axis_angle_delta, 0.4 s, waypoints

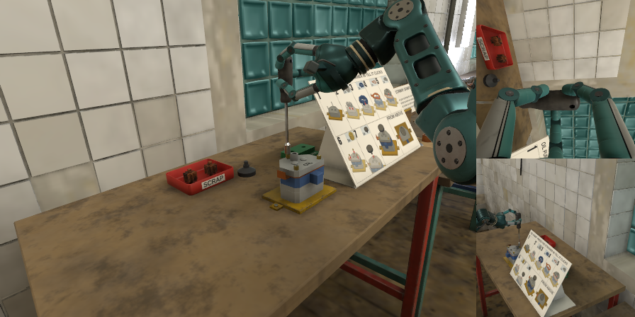R 583 -111 296, 97 21 -8, 19 -55 82, 31, tips 0 -21 150, 18 11 150, -26 15 150. Base. Camera 84 351 346, 79 -51 -34, -56 -82 -8

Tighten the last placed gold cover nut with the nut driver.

position: 0.0 -0.2 -0.6; rotation: 0.01 0.02 1.00 8.9; gripper: 1.6; thumb: -0.2 1.2 -0.6; index: -3.1 -0.5 -1.7; middle: 4.2 -1.6 -2.9
base: 0.0 0.0 0.0
